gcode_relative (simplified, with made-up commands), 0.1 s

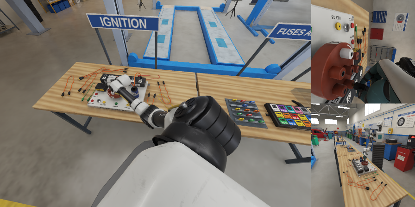R 673 -352 141, 56 -54 -63, 71 71 2, 2, tips 14 37 123, 15 61 125, 7 46 62, -10 43 56, -22 42 51. Base. Head -52 55. Camera 34 -58 737, 35 -45 -82, -79 -61 0

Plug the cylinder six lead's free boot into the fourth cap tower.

G91 G1 X-1.1 Y-1.3 Z-2.3 A0.0 B0.0 C0.0 S0.0
